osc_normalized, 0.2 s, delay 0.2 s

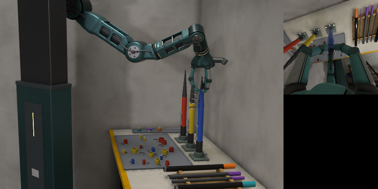R 310 -515 310, 0 0 -100, -100 -3 0, 19, tips 0 -18 153, 15 9 152, -16 9 152. Base. Camera -1062 -1232 548, 79 59 -17, 61 -80 1

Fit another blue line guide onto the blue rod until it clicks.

[0.000, -0.003, 0.021, 0.000, 0.000, 0.000, 0.77, 0.000, 0.039, 0.000, -0.029, -0.009, 0.000, 0.023, -0.014, 0.000, 0.000, 0.000, 0.000]
